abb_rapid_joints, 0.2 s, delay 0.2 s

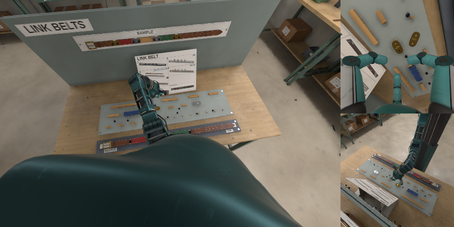R joints -41 33 69 -38 -89 -111, 504 275 118, 0 0 -100, -85 53 0, 48, tips 0 -32 137, 28 16 137, -28 16 136. Torso joints 816. Base. Head 19 62. Camera 91 21 833, 44 15 -89, 33 -95 0
MoveAbsJ [-40.7,33.4,69.0,-37.9,-88.8,-111.3], vmax, fine, tool0;
g_MoveTo 47.9;
Set_thumb [0.0,-32.2,136.6];
Set_index [28.0,16.2,136.6];
Set_middle [-27.9,16.1,136.3];
Set_torso [815.9];
Set_base [0.0,0.0,0.0];
Set_head [19.0,62.4];

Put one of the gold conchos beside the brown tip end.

MoveAbsJ [-40.7,33.5,69.4,-37.9,-89.0,-111.5], vmax, fine, tool0;
g_MoveTo 47.7;
Set_index [27.8,16.5,135.9];
Set_middle [-28.1,16.0,136.2];
Set_torso [805.4];
Set_base [-0.1,0.0,0.0];
Set_head [18.9,62.4];
